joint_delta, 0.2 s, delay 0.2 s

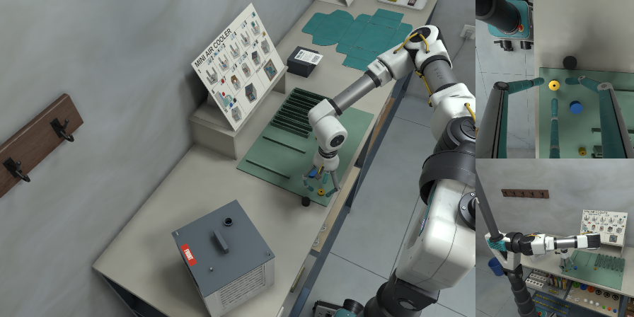R joints 91 69 -123 118 -106 62 -100, 344 -292 48, 0 0 -100, 89 -46 0, 52, tips 0 -33 200, 28 16 200, -28 16 199. Torso joints 492. Base. Camera 146 506 1217, 36 -52 -78, -87 -49 -7

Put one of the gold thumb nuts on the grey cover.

R479490496486486480505488t500508500i494496500m506497500 B500500500
